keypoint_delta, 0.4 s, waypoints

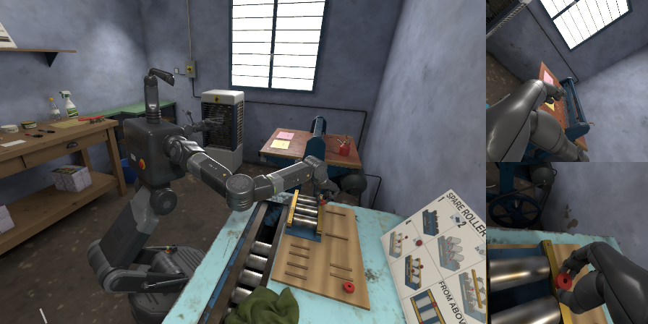R 357 560 830, 0 100 0, 86 0 50, 20, tips 14 30 123, 24 66 125, 5 64 124, -10 40 58, -21 40 53. L -145 392 1481, 99 -10 -7, -8 -4 -100, 96, tips 15 12 123, 21 -106 124, 4 -106 125, -13 -107 122, -28 -104 102. Base. Camera 651, 1 42 91, 100 -3 0

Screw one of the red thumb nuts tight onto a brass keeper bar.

R500499501512500525490500476t506533487i497481494m500485494r500502498l500502499 L500500499500499501499500501 B500500500
